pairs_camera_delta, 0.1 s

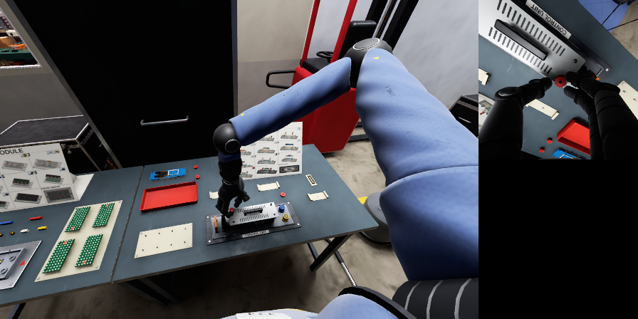R -29 205 756, 0 73 69, -74 46 -49, 22, tips 0 -23 176, 15 21 178, -15 21 178. Base. Head -12 43. Camera 777, 0 -73 -68

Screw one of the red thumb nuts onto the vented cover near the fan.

position x=-1 y=+5 z=+4 thumb thumb_x=+0 thumb_y=+0 thumb_z=+0 index index_x=+0 index_y=+1 index_z=+0 middle middle_x=+0 middle_y=+0 middle_z=+0 | base forward=+0 left=+0 turn_left=+0.0 | head pan=-0.1 tilt=+0.0
